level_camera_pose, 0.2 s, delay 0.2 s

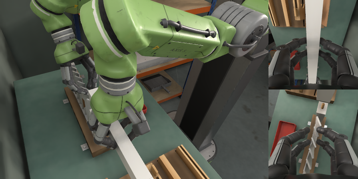R -124 416 432, 36 86 -37, -72 0 -70, 14, tips 18 -14 147, 18 16 146, -18 15 147, -18 -15 147. L -14 363 233, 0 100 0, -87 0 -49, 23, tips 18 19 146, 18 -20 145, -18 -20 145, -18 19 145. Base. Camera 613, 4 69 72, 100 -6 0
R469604358536586463428500430014t500500500i500500500m500500500r500500500 L496591308500600500413500451023t500500500i500500500m500500500r500500500 B500500500

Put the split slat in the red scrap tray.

R469604358536586463428500430000t500508500i500492500m500491500r500509500 L496591308500600500413500451007t500488495i500518493m500518493r500484494
